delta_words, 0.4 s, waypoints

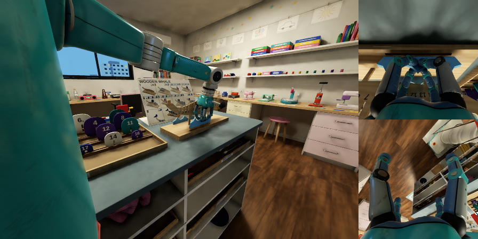R 353 -92 -64, 0 100 0, -62 0 78, 126, tips 0 -73 123, 72 0 123, 0 72 123, -72 0 123. L 114 181 583, -13 98 15, -6 14 -99, 7, tips 0 10 120, 11 0 120, 0 -10 120, -10 0 120. Base. Head 52 17. Camera 1087, 0 30 95, 100 0 0

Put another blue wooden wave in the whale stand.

R right 0 L down 4 cw 1 close 7t500489494i476498481m501523482r522498484
